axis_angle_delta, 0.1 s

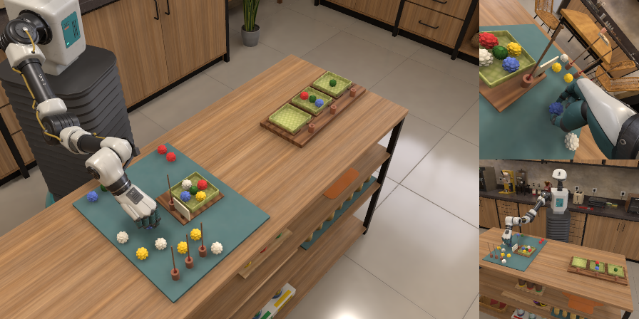R 640 -501 41, 0 0 -100, 99 -17 0, 13, tips 15 28 124, 15 68 125, 7 44 71, -10 40 63, -22 39 57. Base. Camera 1176 -1151 1095, -25 66 -71, 93 36 0

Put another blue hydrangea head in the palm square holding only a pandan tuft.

position: 0.0 0.0 3.2; gripper: 0.0; thumb: 0.0 0.6 -0.2; index: 0.0 -0.6 -0.1; middle: 0.0 0.0 -0.3; ring: 0.0 0.0 -0.2; little: 0.1 0.1 -0.2
base: 0.0 0.0 0.0
